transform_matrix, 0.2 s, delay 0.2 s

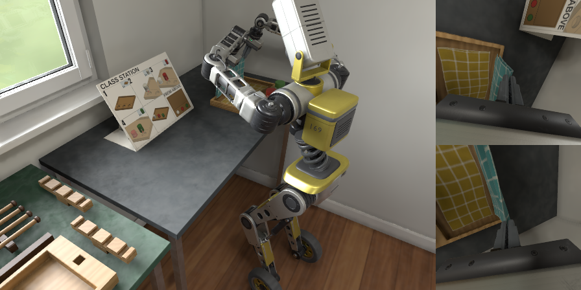R 602 -280 1056, 39 11 -92, 88 23 40, 3. L 538 -42 1054, 39 10 -92, 88 24 40, 2. Base. Camera -477 941 1660, 58 -55 -60, -69 -73 0
right matrix: -0.258 0.885 0.388 0.602 0.966 0.234 0.108 -0.280 0.005 0.403 -0.915 1.056; gripper: 0.003
left matrix: -0.262 0.884 0.386 0.538 0.965 0.240 0.104 -0.042 0.000 0.400 -0.917 1.054; gripper: 0.002
base: 0.000 0.000 0.000

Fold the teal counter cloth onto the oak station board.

right matrix: -0.257 0.924 0.282 0.556 0.966 0.244 0.081 -0.293 0.006 0.293 -0.956 0.999; gripper: 0.005
left matrix: -0.265 0.922 0.281 0.492 0.964 0.253 0.080 -0.055 0.003 0.292 -0.956 0.998; gripper: 0.000
